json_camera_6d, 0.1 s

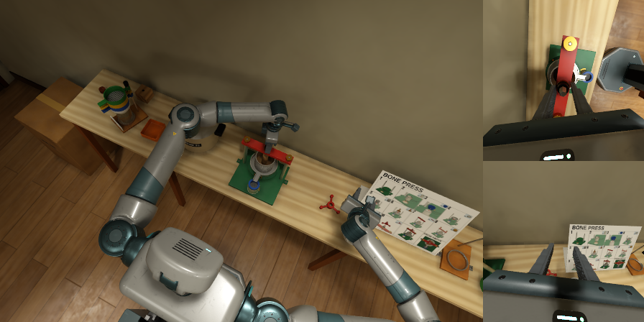R 485 136 1152, 47 -31 83, 80 55 -24, 50. L 120 -65 1323, -5 46 89, -15 88 -46, 38. Base. Camera 1411, 5 -45 -89
{"right": {"position": [0.485, 0.136, 1.152], "rotation": [0.382, -0.772, -0.508, 0.798, 0.553, -0.240], "gripper": 0.050}, "left": {"position": [0.120, -0.065, 1.323], "rotation": [0.988, 0.155, -0.021, -0.148, 0.877, -0.458], "gripper": 0.038}, "base": [0.000, 0.000, 0.000]}

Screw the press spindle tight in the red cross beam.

{"right": {"position": [0.485, 0.136, 1.152], "rotation": [0.382, -0.772, -0.508, 0.798, 0.553, -0.240], "gripper": 0.050}, "left": {"position": [0.120, -0.065, 1.323], "rotation": [0.988, 0.151, -0.018, -0.142, 0.878, -0.458], "gripper": 0.020}, "base": [0.000, 0.000, 0.000]}
